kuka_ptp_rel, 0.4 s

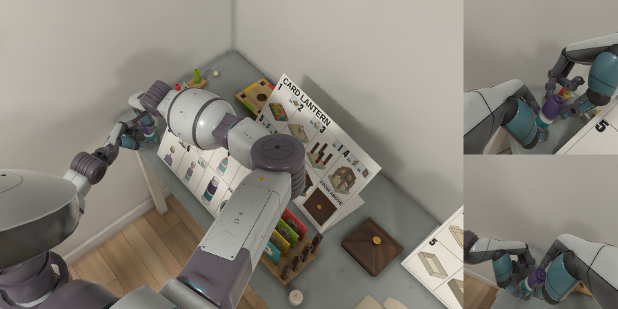R joints 90 -1 -105 80 -114 39 -157, 590 361 104, 1 0 -100, 35 94 0, 16, tips 21 31 153, 24 81 154, 8 55 88. L joints -7 14 11 113 14 -30 74, 581 364 34, 71 -49 -50, -57 -82 0, 15, tips 22 -34 153, 23 -83 154, 9 -56 79. Torso joints 548. Base. Camera 74 -327 1191, 44 29 -85, 55 -83 0

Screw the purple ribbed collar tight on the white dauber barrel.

R: PTP_REL {A1 -8.14, A2 -0.64, A3 8.82, A4 4.42, A5 -25.79, A6 21.43, A7 33.13}
R: GRIP(1.4)
R: SET_thumb({thumb_x -0.3, thumb_y -7.3, thumb_z 2.9})
R: SET_index({index_x -1.3, index_y 7.6, index_z 3.1})
R: SET_middle({middle_x 0.1, middle_y 0.0, middle_z -5.1})
L: PTP_REL {A1 0.14, A2 0.12, A3 0.08, A4 0.15, A5 0.15, A6 -0.05, A7 0.07}
L: GRIP(0.0)
SET_torso({t1 -1.3})
